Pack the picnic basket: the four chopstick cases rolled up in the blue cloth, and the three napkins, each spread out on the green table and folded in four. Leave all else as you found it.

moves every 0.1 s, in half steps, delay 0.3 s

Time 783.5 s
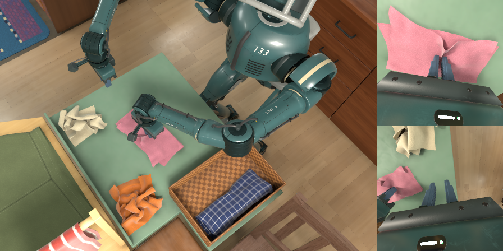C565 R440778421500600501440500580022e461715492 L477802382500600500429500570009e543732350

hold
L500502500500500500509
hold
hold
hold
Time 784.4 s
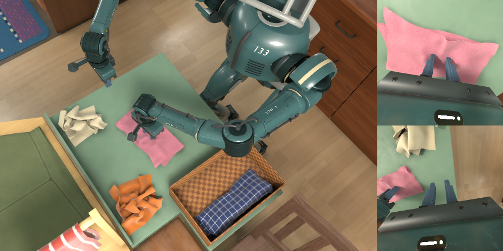C565 R440778421500600501440500580022e461715492 L477802382500600500429500570030e543732350

L500502500500500500509
hold
hold
hold
hold
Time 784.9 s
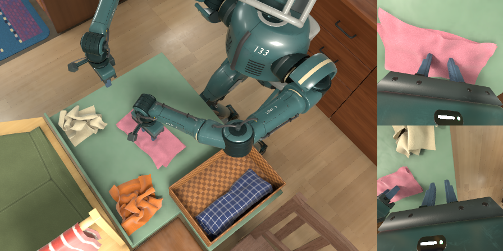C565 R440778421500600501440500580022e461715492 L477802382500600500429500570044e543732350

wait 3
L501504498
L501506498501502498500
L501508498
L501510498
hold
L501512498
hold
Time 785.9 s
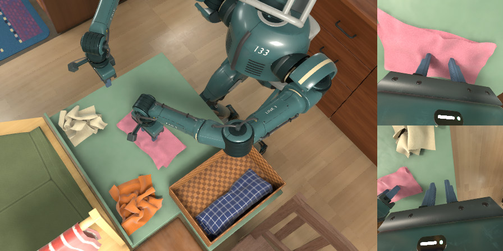C565 R440778421500600501440500580022e461715492 L477802382500600500429500571044e543732350

L501510498
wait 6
L501510498500500500497
hold
L501510498501500498497
hold
L500512500500500500497
hold
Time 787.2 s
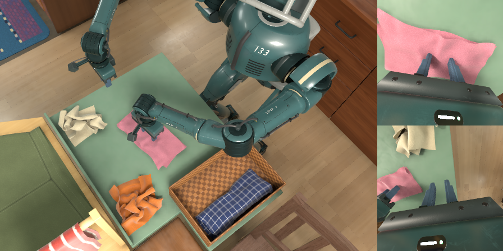C565 R440778421500600501440500580022e461715492 L477802382500600500429500571038e543732350

L500510500500502500497
hold
L502510501501500498496
hold
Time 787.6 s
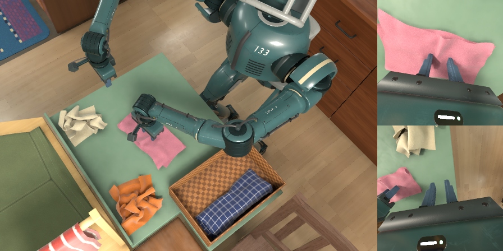C565 R440778421500600501440500580022e461715492 L477802382500600500429500571033e543732350

L502510501500500500496
hold
hold
L500510500501500498500
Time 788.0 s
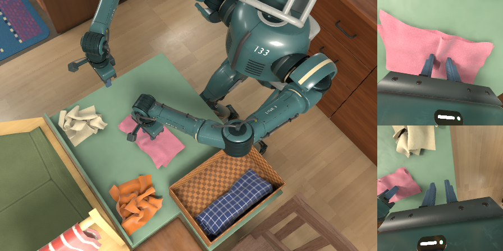C565 R440778421500600501440500580022e461715492 L477802382500600500429500571026e543733350

L500510500501500498496
hold
hold
hold
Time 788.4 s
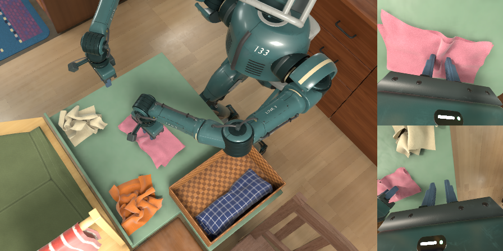C565 R440778421500600501440500580022e461715492 L477802382500600500429500571023e543732350

L502512501500500500496
hold
L503510500
hold
L502510501501500498496
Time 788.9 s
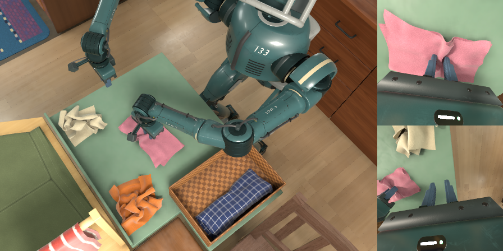C565 R440778421500600501440500580022e461715492 L477802382500600500429500571019e543733350

hold
hold
hold
L500510500500500500496
hold
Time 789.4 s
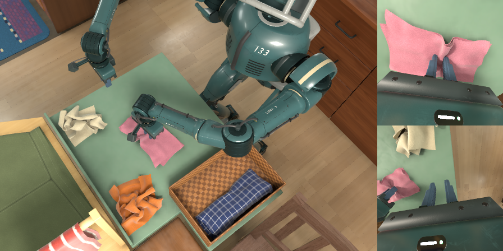C565 R440778421500600501440500580022e461715492 L477802381500600500429500571015e543733350

L502510501500500500497
hold
L500510500501500498497
hold
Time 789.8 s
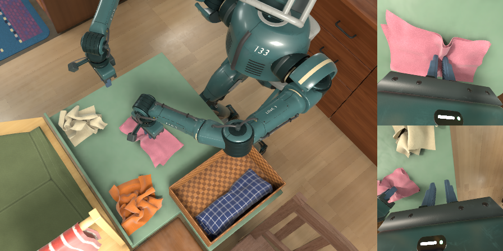C565 R440778421500600501440500580022e461715492 L477802381500600500429500571009e543733350

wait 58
L500506503
L500500503
L499488502
L500472500
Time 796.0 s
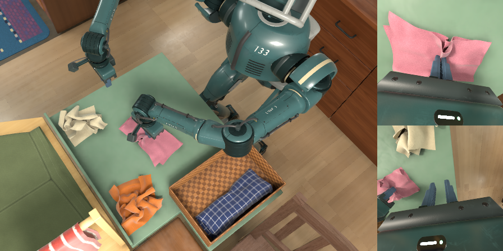C565 R440778421500600501440500580022e461715492 L477802381501600500429501571003e543733350

L500460500500500503500
L500458500
L499454502
L498454503
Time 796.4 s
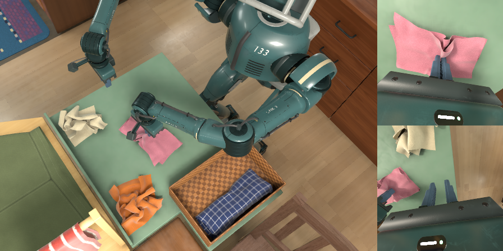C565 R439778421500600501440500580022e461715492 L477799382501600500429500571003e543731350

L495456504
L492456507e496474512
L489458512
L487460515
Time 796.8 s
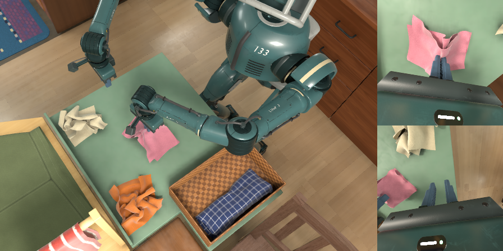C565 R439778421500600501440500580022e461715492 L477788382500600500429500571003e544727349

L487466515
L489472512
L491480508
L494488505
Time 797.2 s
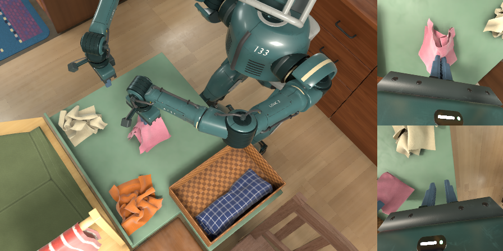C565 R439778421500600501440500580022e461715492 L474779385500600500429500571003e543722353

hold
hold
hold
hold
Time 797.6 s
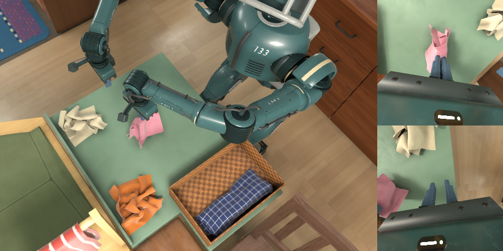C565 R439778421500600501440500580022e461715492 L473775386500600500429500571003e541720355

hold
hold
hold
L498500499500504500500
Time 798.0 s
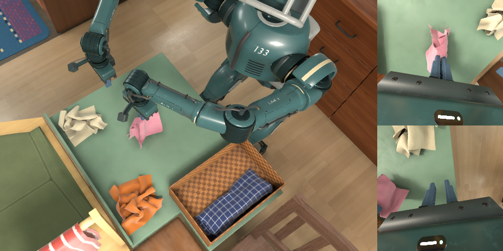C565 R439778421500600501440500580022e461715492 L473775386500600500429500571003e541720355

L498500496500508500500
L498500493500516500500
L497498488500522500500
L496498485500526500500
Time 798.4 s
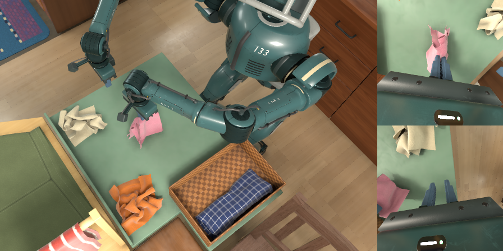C565 R439778421500600501440500580022e461715492 L473775386500600500431500572003e541720355

L496500485500530500500
L498500486500532500500
L498498486500532500500e505496496
L499498487500532500500
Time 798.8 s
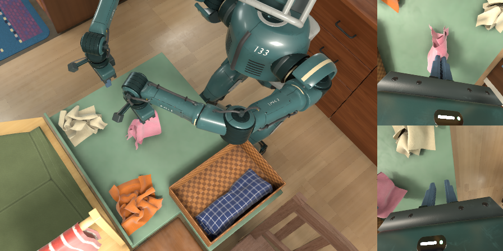C565 R439778421500600501440500580022e461715492 L472775384500600500444500583003e541721355

L499498487499532502500
L499500487500532500500
L501500488500532500500
L502500491500532500500
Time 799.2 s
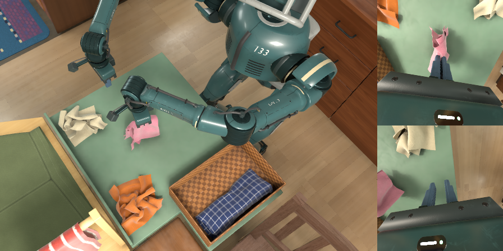C565 R439778421500600501440500580022e461715492 L472775381500600500466500594003e542721354

L502500491500532500500
L502500491500532500500
L502500491500532500500
L503500492500532500500
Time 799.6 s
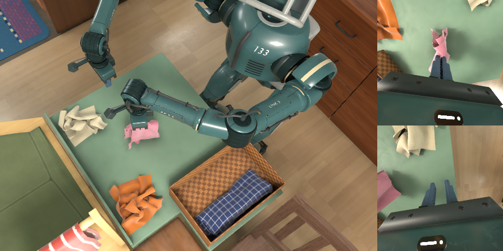C565 R439778421500600501440500580022e461715492 L472775378500600500490500600003e542722353

L503500492500532500500e502496497
L503500492500532500500
L503500492499532502500
L505500494500532500500
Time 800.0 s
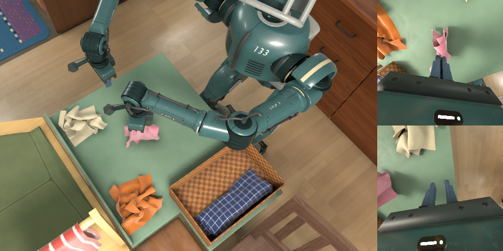C565 R439778421500600501440500580022e461715492 L472775376500600501515499599003e543723352

L505500494500532500500
L503500492500532500500
L504500495500532500500
L504500495500532500500
